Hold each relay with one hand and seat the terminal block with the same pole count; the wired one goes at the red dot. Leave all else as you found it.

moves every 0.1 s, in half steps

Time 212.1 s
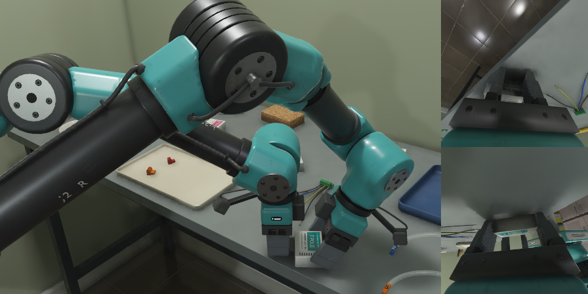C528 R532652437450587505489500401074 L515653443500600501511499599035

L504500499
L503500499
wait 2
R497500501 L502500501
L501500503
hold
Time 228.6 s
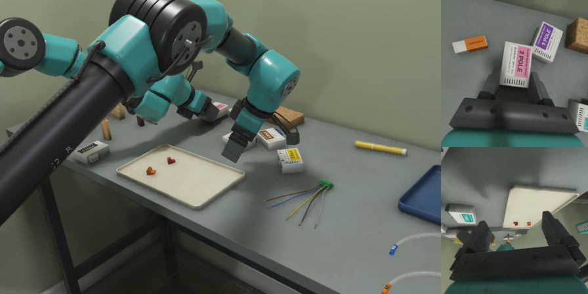C528 R497635510453587517467500406094 L478649589547571553574500433049

L494486498
L490476491
L487472481
L485472462500496500500
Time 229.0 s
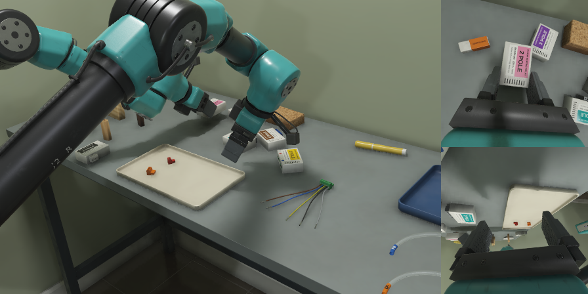C528 R497635510453587517467500406094 L476644587547571553574500433049

L486478441497492501500
L491486417497490501500
L492494401497488501500
L495500393498486499500
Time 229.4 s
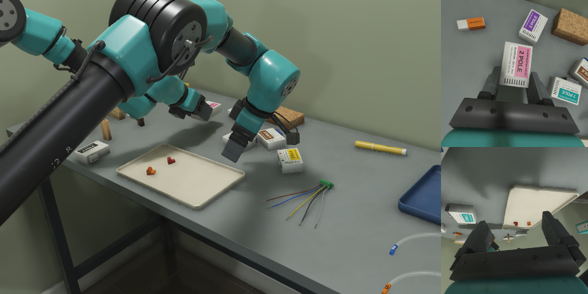C528 R497635510453587517467500406094 L474641573544571555578500438049

L494502389500486500500
L495502387499486502500
L495500387499486502500
L496502389499486502500
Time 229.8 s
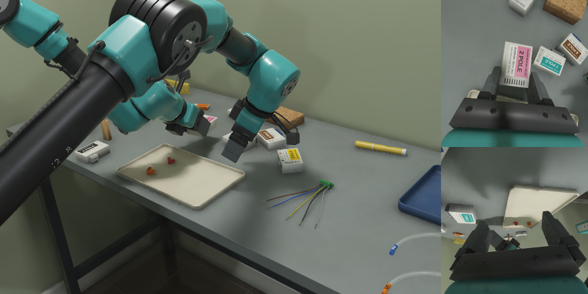C528 R497635510453587517467500406094 L473641546537571559585500447049

L495502387500484500500
L494502389500484500500
L496502389500486500500
L496502389500486500500
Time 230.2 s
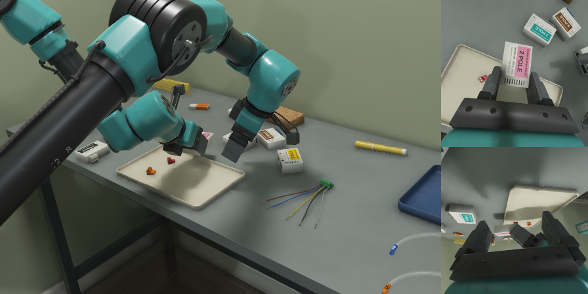C528 R497635510453587517467500406094 L472641522531571563590500457049

L494506395500486500500
L496514410501488503500
L497522432501490503500
L498528455500494500500
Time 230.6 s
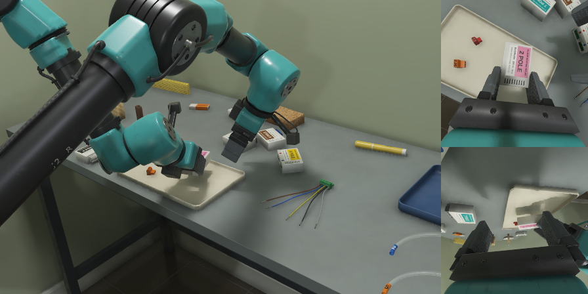C528 R497635510453587517467500406094 L471643505525571566593500464049

L499534477
L501532492
L501524498
L500516500
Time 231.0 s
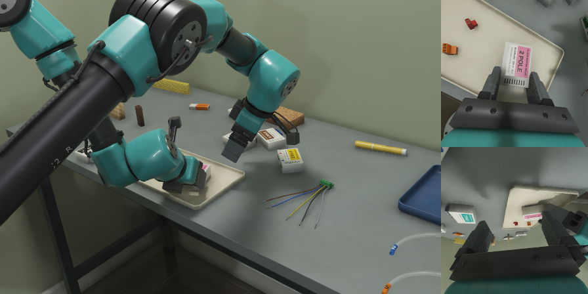C528 R497635510453587517467500406094 L471650500524571566594500466049

L500508500
L500504500
L500504500500498500520
hold
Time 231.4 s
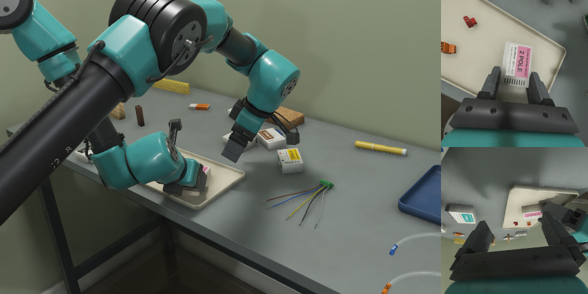C528 R497635510453587517467500406094 L471650500524571567594500466051

hold
hold
hold
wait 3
L500494500
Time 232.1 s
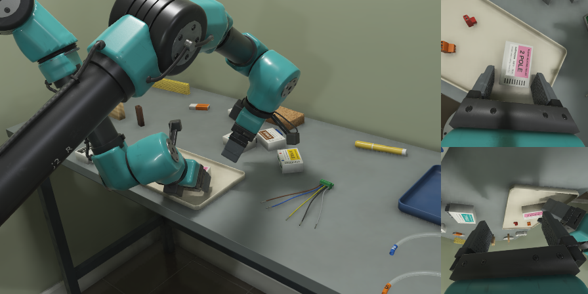C528 R497635510453587517467500406094 L471651500523571567594500467069

L500484500
L500472500498500499500
L497466501497496497497
L494466506490488491500
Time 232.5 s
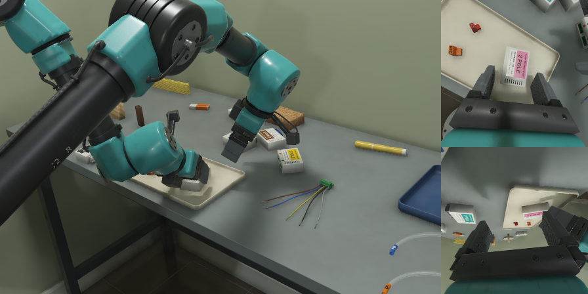C528 R497635510453587517467500406094 L471645500523572566595498469066

L491472514484480484493
L487484521475468479500
R498502499 L484494524471458474494
R487504496 L482502528469452473500
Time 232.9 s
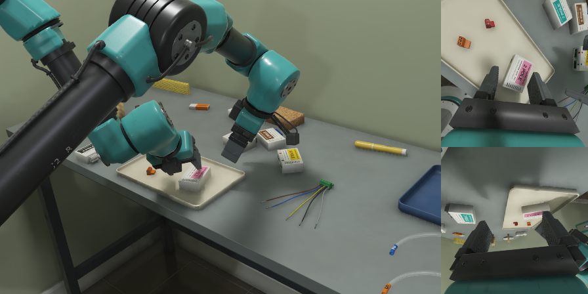C528 R497635510453587517467500406094 L468642504521578559598480492056

R471506491 L480504529466450474495
R449512483 L481504527466448474500
R430520477 L481504527468444477495
R428524476 L480504529469442479500
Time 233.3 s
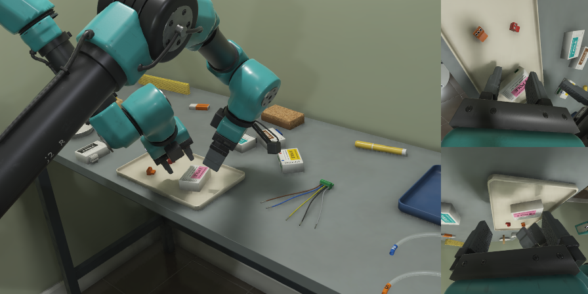C528 R487638507453587517466500406094 L464643510516588545586465536046

R435526479 L480504529468442481495
R458522486 L482502528470442484500
R477516493 L481504527471440486495
R492510498 L481504527474440489500
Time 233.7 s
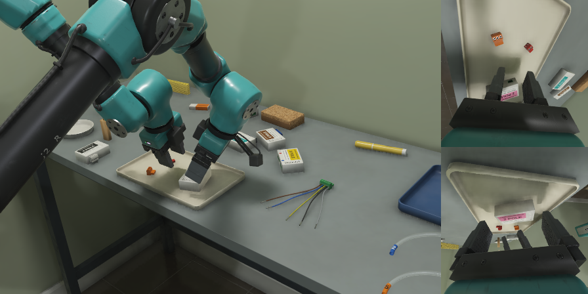C528 R477643503453587517466500406094 L459644517510595528551470581036

L481504527473438491494
L481504527475438494500
L481502527476438496496
L481504527475438500500
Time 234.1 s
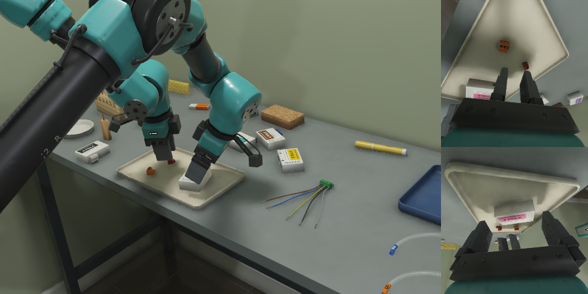C528 R477643504453587517466500406094 L455644522506599515512484598026

L481506527477440501497
L484510522482450503500
L488512517486462504500
L493512508491476503500
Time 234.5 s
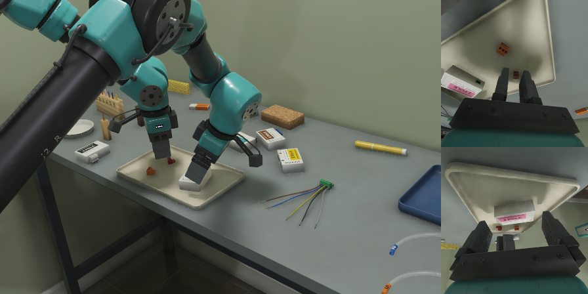C528 R477643504453587517466500406094 L452646527501600502474498597023

L496510505496488501500
L499508504500496500500
L499504502
hold
hold
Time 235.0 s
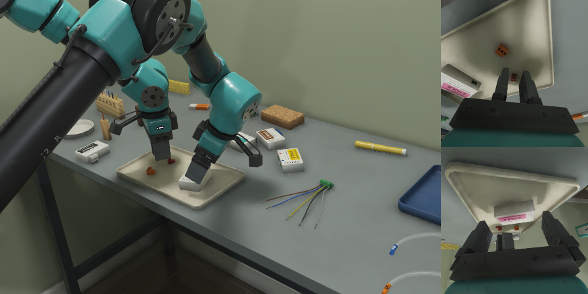C528 R477643504453587517466500406094 L451648528500600500469500595023

hold
R500504500502500501500 L500506500
R500508500 L501512503
R501516498 L501522503499502502500
R499522497 L501528503499504502500
